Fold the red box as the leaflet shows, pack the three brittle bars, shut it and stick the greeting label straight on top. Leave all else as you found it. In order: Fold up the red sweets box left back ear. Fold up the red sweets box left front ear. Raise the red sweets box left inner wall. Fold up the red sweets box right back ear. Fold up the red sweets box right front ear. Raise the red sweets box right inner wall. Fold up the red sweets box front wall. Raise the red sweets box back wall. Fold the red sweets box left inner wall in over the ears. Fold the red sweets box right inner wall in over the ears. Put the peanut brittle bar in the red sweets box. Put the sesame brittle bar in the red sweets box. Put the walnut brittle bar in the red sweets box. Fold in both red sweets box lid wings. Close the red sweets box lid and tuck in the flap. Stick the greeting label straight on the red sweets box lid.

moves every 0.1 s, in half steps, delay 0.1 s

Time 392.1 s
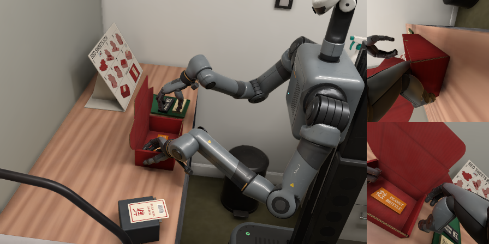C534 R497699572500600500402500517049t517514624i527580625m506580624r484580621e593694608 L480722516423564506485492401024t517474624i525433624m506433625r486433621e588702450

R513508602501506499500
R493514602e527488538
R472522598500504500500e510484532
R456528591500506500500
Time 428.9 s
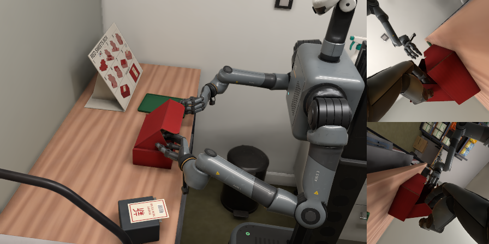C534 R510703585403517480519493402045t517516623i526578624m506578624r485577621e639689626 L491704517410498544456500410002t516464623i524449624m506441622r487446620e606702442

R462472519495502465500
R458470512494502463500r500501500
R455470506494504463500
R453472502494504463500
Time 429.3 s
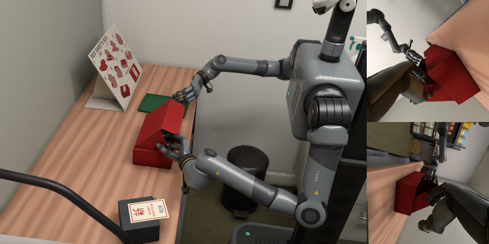C534 R503697590411541480515484402050t517513623i527580624m506579624r484580621e627679637 L491704517410498544456500410002t516464623i524449624m506441622r487446620e606702442

R458472501494504463500
R473472493492514470500
R491472483490524479500
R502470477490528482500e500462520
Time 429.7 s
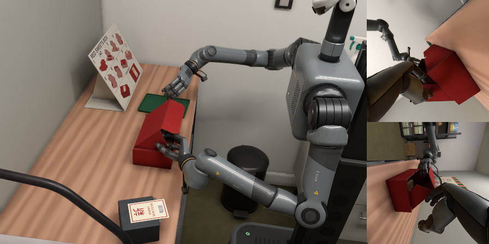C534 R494691589424562483503477403050t517513623i527580624m506579624r484580621e614670642 L491704517410498544456500410002t516464623i524449624m506441622r487446620e606702442

R502468477490530482500
R501470476488530483500
R501472476487530482500
R500470477490530482500
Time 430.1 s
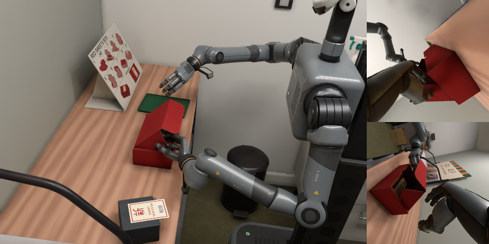C534 R495686586429570493482472406050t517513623i527580624m506580624r484580621e614664645 L491704517410498544456500410002t516464623i524449624m506441622r487446620e606702442

R498470476490530482500
R500474475490532482500 Li499512495r500502499
R500476472490532482500
R498480470488530483500
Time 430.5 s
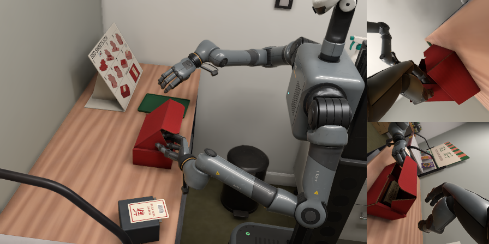C534 R495680581439579502457468416050t517513623i527580624m506580624r484580621e609669642 L491704517410498544456500410002t516464623i524449624m506441622r487446620e606702442

R498486467488530483500
R499492466490530482500
R499494466490530482500
R499498466490530482500
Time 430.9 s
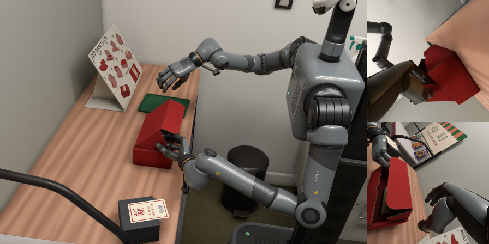C534 R496676573453588508432470433050t517513623i527580624m506580624r484580621e600676635 L491704517410498544456500410002t516464623i524449625m506441622r487446620e606702442

R501500465491530480500
R499500463491528480500
R498500465491528483500
R499500466491530483500
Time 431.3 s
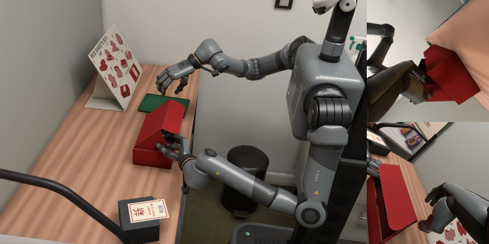C534 R496676566469594510415477453050t517513623i527580624m506580624r484580621e590678627 L491704517410498544456500410002t516464623i524449625m506441622r487446620e606702442

R499500466490530482500
R499500466490530482500
R499502466490530482500
R498502467491530483500
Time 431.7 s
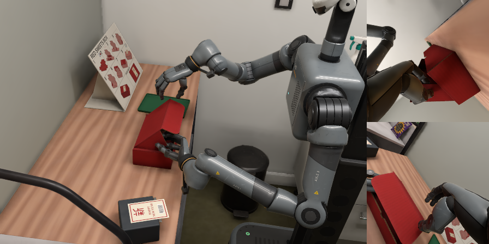C534 R497676558484598508404486476050t517513623i527580624m506580624r484580621e580679617 L491704517410498544456500410002t516464623i524449625m506441622r487446620e606702442

R499506466491528483500
R501512465490528482500
R502518463491528483500
R502526475494518489500
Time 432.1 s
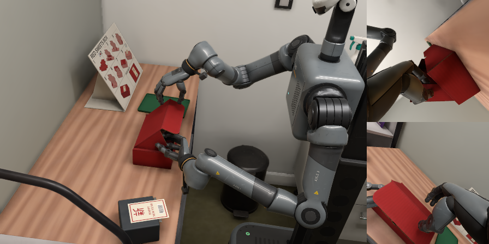C534 R497678550499600503400499499050t517513623i527580624m506580624r484580621e573679607 L491704517410498544456500410002t516464623i524449625m506441622r487446620e606702442

R503532489
R506536500 Lt504486496i499513494r500503499
R506532503
R503520500
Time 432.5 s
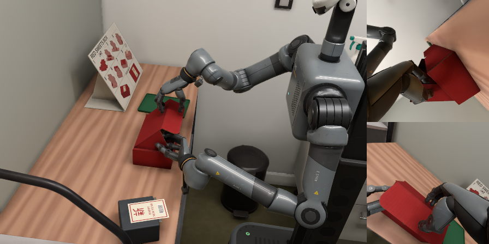C534 R498684546504600500400504507050t517513623i527580624m506580624r484580621e573681604 L491704517410498544456500410002t516464623i524449625m506441622r487446620e606702442

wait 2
Rm500500501
Lt503489497i499510496r500502499
Ri500500501 Lt501496499i500503499r500501500
Lt500501500i500499500r500499500
Rm500499500 Lt500501500i500499500m500498500r500499500
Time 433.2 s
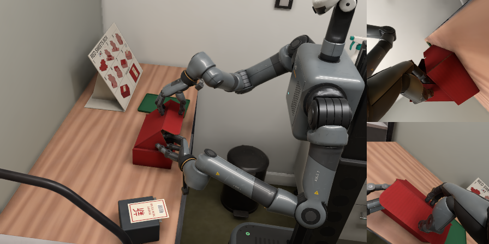C534 R499687546503600500400503507051t517513623i527580625m506581625r484580621e574682604 L491705517410499544456500410002t516464623i524449625m506441622r487446620e606702442

Ri500499500 Lt500502500i500499500m500497500r500498500
Rm500498500 Lt500502500i500498500m500497500r500497500
Lt500506500i501493500m500494501r499493500
Lt501506500i501488500m500494502r499492500
